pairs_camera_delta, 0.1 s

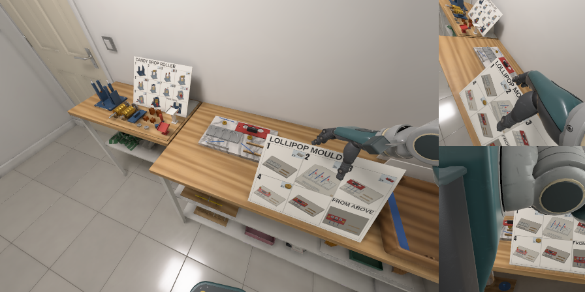R 304 32 484, -12 63 77, -19 -77 60, 96, tips 15 -12 123, 21 106 124, 4 106 125, -13 107 122, -28 104 102. Base. Head 10 48. Camera 704, 0 -66 -75

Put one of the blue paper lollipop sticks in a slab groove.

position x=-22 y=-14 z=+6 rotation rx=-0.1 ry=-0.9 rz=-2.5
